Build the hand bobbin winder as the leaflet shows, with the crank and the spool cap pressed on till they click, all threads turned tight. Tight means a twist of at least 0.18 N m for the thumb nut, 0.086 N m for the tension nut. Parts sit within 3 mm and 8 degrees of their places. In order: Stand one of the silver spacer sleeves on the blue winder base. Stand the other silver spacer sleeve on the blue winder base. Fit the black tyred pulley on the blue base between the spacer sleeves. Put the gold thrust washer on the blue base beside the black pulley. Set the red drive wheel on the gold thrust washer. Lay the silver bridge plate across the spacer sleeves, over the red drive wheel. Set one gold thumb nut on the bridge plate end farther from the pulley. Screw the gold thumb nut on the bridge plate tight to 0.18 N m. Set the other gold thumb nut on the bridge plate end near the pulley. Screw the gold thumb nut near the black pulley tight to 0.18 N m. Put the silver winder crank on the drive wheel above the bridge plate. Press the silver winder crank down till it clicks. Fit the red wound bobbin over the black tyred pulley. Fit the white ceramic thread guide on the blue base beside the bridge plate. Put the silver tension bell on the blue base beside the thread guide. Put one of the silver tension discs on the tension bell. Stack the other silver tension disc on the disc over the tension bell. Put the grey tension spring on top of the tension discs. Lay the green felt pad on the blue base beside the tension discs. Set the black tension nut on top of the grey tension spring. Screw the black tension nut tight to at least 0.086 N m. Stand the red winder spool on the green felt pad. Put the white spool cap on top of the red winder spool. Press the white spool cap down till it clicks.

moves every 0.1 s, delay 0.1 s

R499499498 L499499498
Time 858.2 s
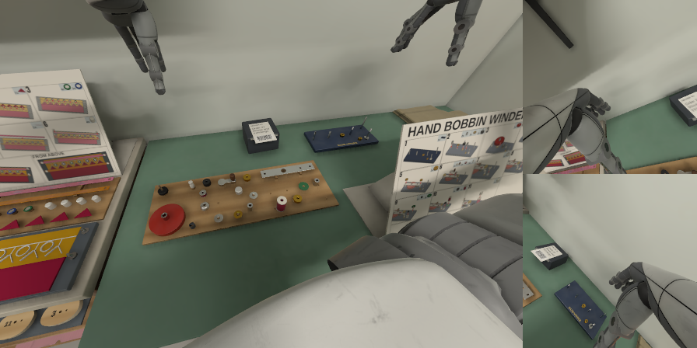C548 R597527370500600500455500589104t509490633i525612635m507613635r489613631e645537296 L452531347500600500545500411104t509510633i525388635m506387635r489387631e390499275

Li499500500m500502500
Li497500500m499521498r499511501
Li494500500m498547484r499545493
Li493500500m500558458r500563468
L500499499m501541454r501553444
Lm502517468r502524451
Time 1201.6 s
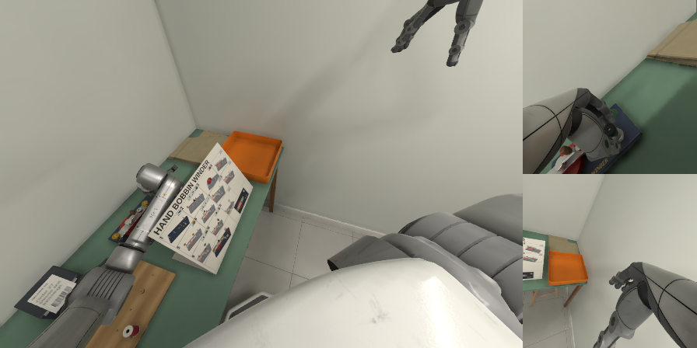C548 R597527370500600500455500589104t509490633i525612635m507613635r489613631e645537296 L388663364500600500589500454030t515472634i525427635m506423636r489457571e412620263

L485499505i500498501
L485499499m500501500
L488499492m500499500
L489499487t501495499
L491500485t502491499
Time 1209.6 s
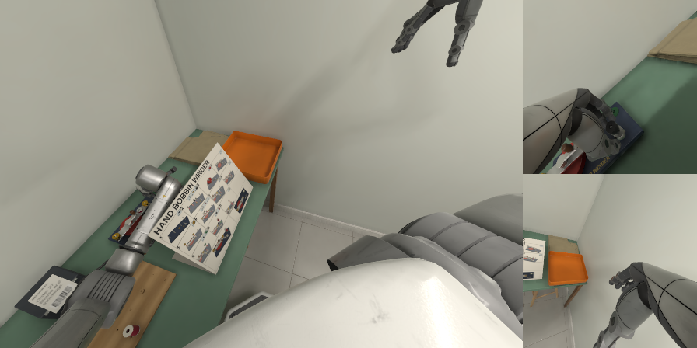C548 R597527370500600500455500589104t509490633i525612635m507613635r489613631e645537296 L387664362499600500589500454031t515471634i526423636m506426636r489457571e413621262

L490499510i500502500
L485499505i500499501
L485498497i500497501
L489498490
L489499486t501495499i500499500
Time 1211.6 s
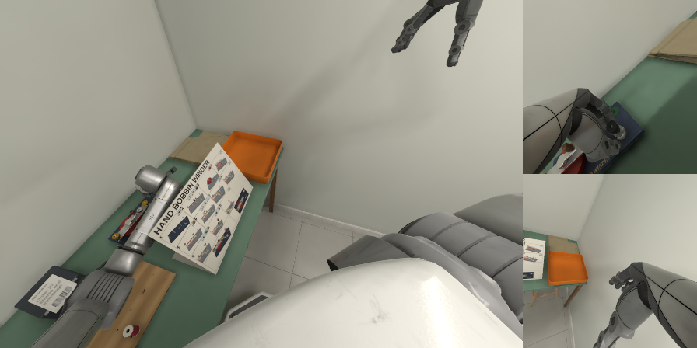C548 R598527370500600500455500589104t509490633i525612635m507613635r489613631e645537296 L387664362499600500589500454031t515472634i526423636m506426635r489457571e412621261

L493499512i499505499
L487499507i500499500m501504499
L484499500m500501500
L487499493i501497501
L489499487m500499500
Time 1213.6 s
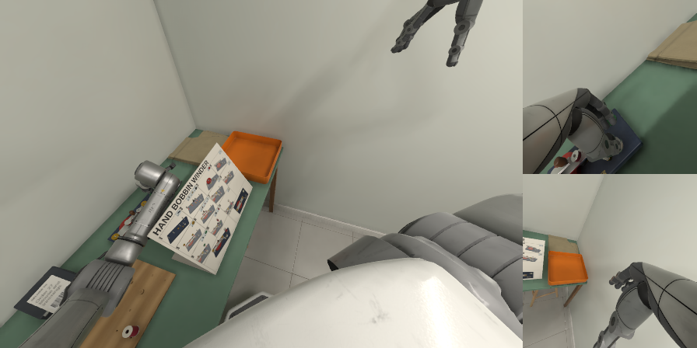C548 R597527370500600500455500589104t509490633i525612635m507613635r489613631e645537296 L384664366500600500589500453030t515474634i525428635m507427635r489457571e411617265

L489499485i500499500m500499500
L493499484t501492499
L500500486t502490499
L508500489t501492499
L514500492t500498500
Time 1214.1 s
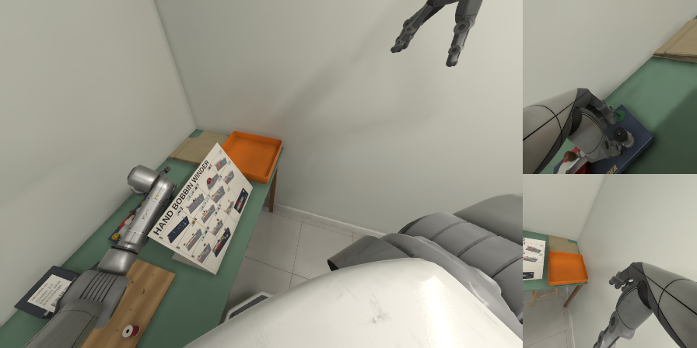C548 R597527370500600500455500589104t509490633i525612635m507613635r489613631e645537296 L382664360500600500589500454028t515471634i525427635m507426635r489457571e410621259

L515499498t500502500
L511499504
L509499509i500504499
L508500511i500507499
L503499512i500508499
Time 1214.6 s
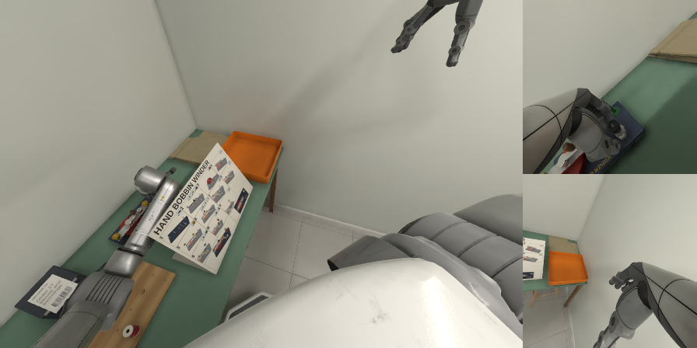C548 R597527370500600500455500589104t509490633i525612635m507613635r489613631e645537296 L387664361500600500589500454032t515472634i525421636m507426635r489457571e412621260

L498499513i500507499m501503500
L490499509i500501500m501505499
L485499504i500498500
L485498497m500500499e490495501
L489498491m500499500
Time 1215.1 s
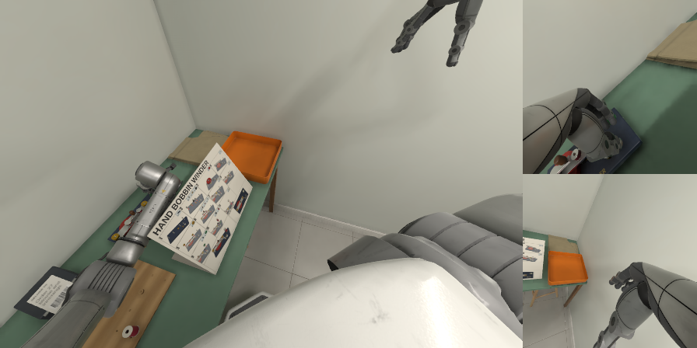C548 R597528370500600500455500589104t509490633i525612635m507613635r489613631e645537296 L384664366500600500589500454029t515473634i526428635m507428635r489457571e412618265

L489499487
L490499485t501492499
L497499485t502490499
L504500487t502489499
L506500492
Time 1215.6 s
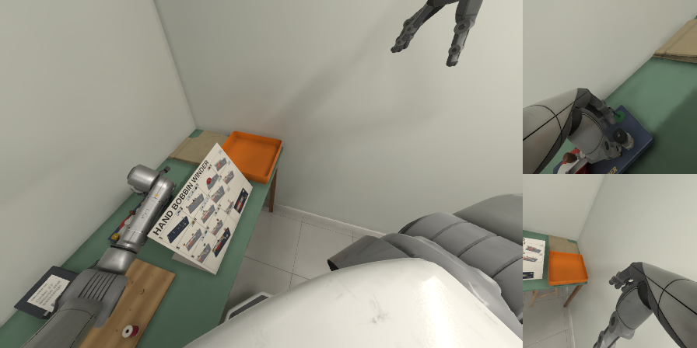C548 R597527370500600500455500589104t509490633i525612635m507613635r489613631e645537296 L381664361500600500589500454028t515471634i526427635m507427635r489457571e409621259

Lt500501500
hold
Lt499503500
L500499499
L501499502t500501500
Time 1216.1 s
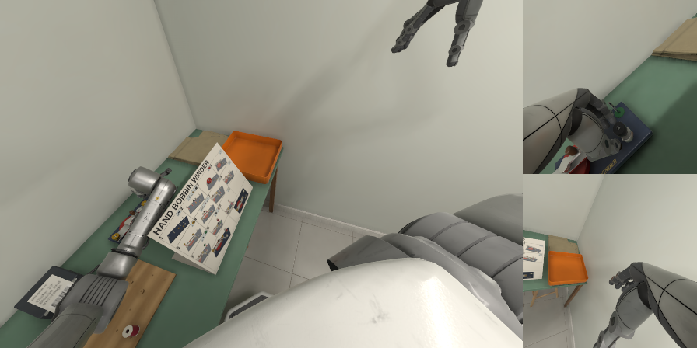C548 R597527370500600500455500589104t509490633i525612635m507613635r489613631e645537296 L382664360500600500589500454028t515471634i526427635m507427635r489457571e409621259

L503498505
L505498506
L504499505
L502499503
hold
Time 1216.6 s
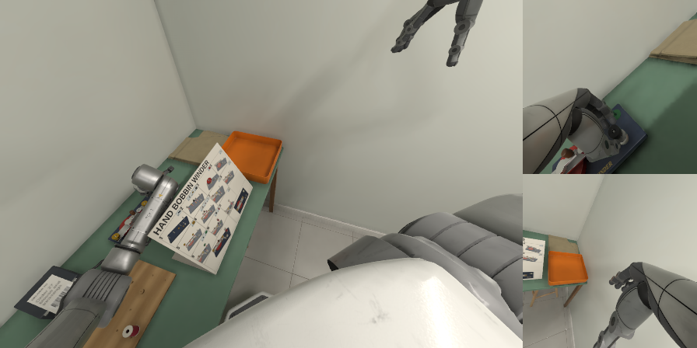C548 R597527370500600500455500589104t509490633i525612635m507613635r489613631e645537296 L384664362500600500589500454029t515472634i526427635m507427635r490457571e410620261

hold
hold
Lt500499500i500501500m500501500
Lt501496500i500504500m500505500
hold
L500499498500504500500t501496500i500504500m500505500
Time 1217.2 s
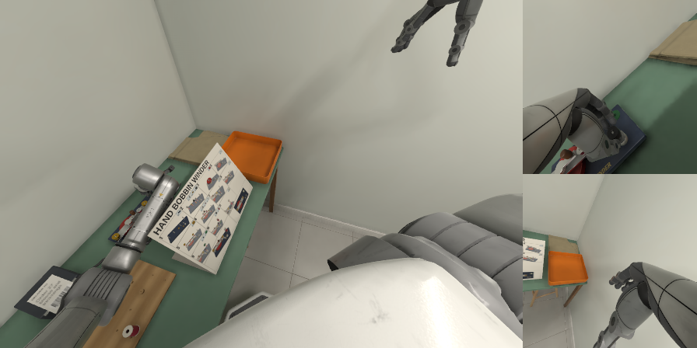C548 R597527370500600500455500589104t509490633i525612635m507613635r489613631e645537296 L384663363500600500589500454026t515470634i526428635m507428635r490457571e411620262

L499499499500523500500t500502500i500504500m500505500
L499499499500543500500i500504500e465497474
L499500498500553499500t500496499i500501499m500502499
L499499498500556499500t501485496i499505498m499505497r500499498
L501499499501556499500t502476493i498510497m499509496r500500497
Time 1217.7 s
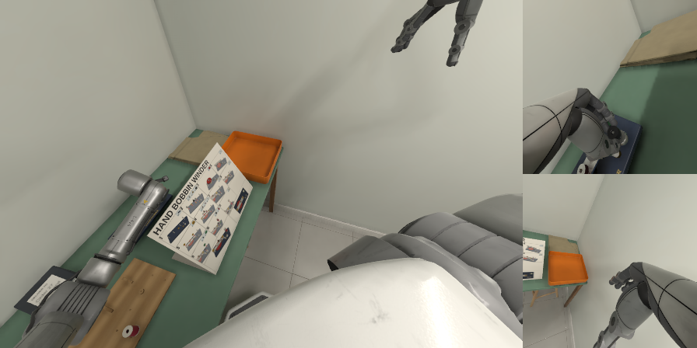C548 R597527370500600500455500589104t509490633i525612635m507613635r489613631e645537296 L384664363499600499544499410019t515469634i526432635m507434635r489457571e394616251

L501498499501555498500t502476492i498512496m499510495r500500497
L501497499501550498500t502477492i498513496m500509496r500500497
L501498499500543498500t501478492i498514495r500500497
L501498499500538498500t501482494i498513496m501506497r500500497
L502497498500535499500t500485495i499512496m501504498r500500497
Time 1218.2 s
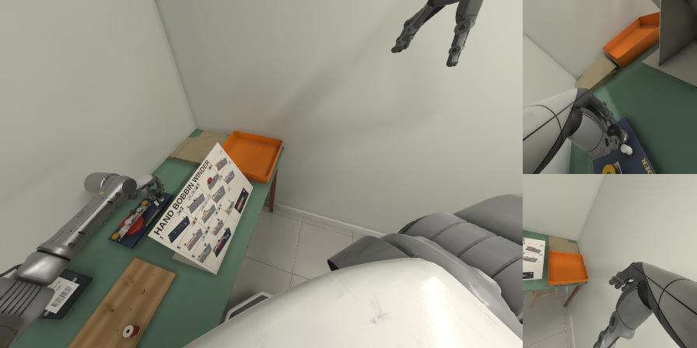C548 R598527370500600500455500589104t509490633i525612635m507613635r489613631e646537296 L384664363499600500463499407015t516465633i525432635m506437634r489456567e382601254

L503497498500533499500t500482494i499513496m500505498r500499497
L503498498499532499500t501480493i498515495m500506497r500499497
L504497497499524499500t501478492
L504497496500515499500t501477492i498517494m500505498r500499498
Lt501477492
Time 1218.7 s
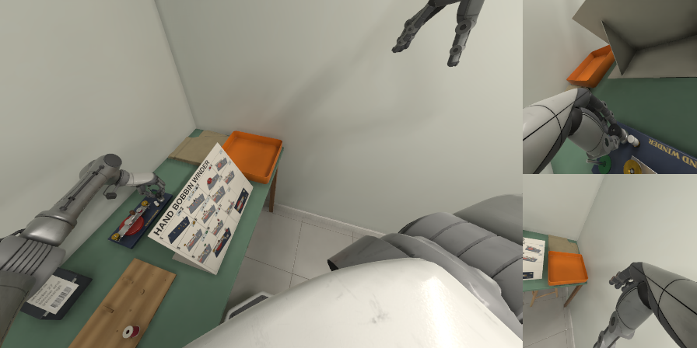C549 R598527370500600500455500589104t509490633i525612635m507613635r489613631e646538295 L384664363500600500419500441013t516465633i525431635m506440633r489455562e387591270

L503497495499503500500t500477492m501503499r499499499
Lt500477492r499499499
Lt500478492i497517494
Lt500478492
Lt500483494i497513496m500502499
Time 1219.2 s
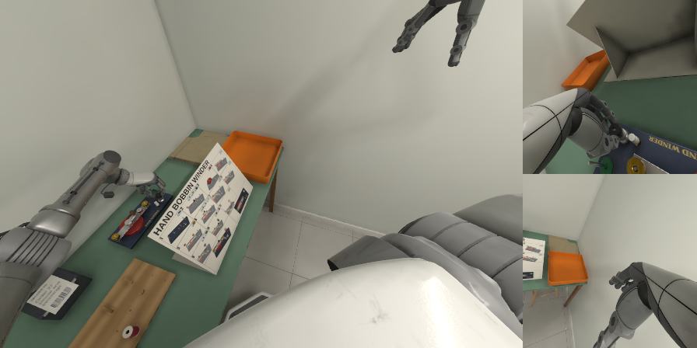C549 R598527370500600500455500589104t509490633i525612635m507613635r489613631e646538295 L385664363500600500416500446013t516465633i526431636m506441633r488454560e388589272

Lt500494499i499504499m500501500
Lt500501500i501500500m500499500
Li501500500
L501498496499498500500i500499500m500499500
L500499496499486500500t500500499m500499500
L499499497500474501500t500501499i500497499m500497499
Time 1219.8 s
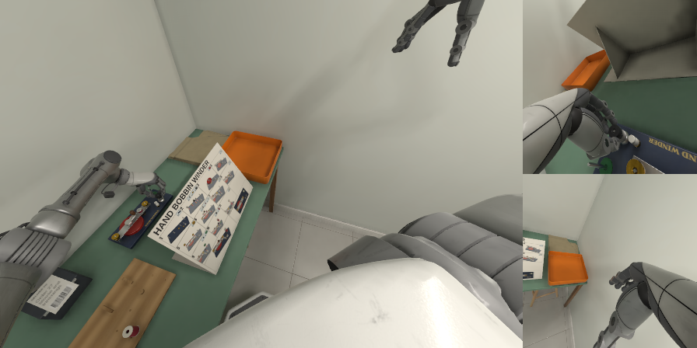C549 R598527370500600500455500589104t509490633i525612635m507613635r489613631e645538295 L385663363500600499420500440018t515468634i527430636m506438634r488454560e386591270

L499499496500468501500t499504500i500495500m501491500r500501503
L499500496501467500500t499505500i500497500m501489500r500501506
L500500498501466500500t499503501i499499500m501489501
L500500499501465500500m500496501r501501506
L501500499501461500500m500500501r501501505
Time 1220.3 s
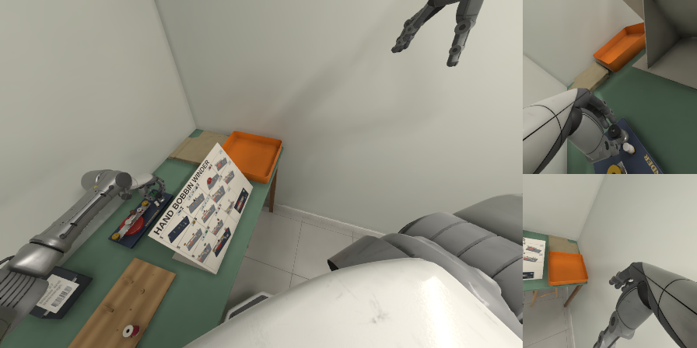C548 R598527370500600500455500589104t509490633i525612635m507613635r489613631e645537296 L385663363500600499462499407031t515473634i526426635m507425634r489455566e380598256

L500500499501455500500t500499500r500501504
L500499499502450501500
L499498499502446501500m500501500r500501501
L500499499501444501500
L500499499500444502500
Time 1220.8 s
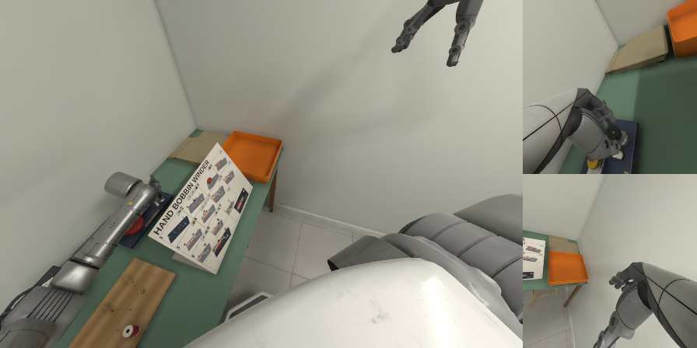C548 R598527370500600500455500589104t509490633i525612635m507613635r489613631e645537296 L385663363502600500547499412029t515472634i526427635m507426635r489457571e391614251

L499499499500446502500
L499499499500452502500
L500499498500470503500
L500498498500488503500
hold
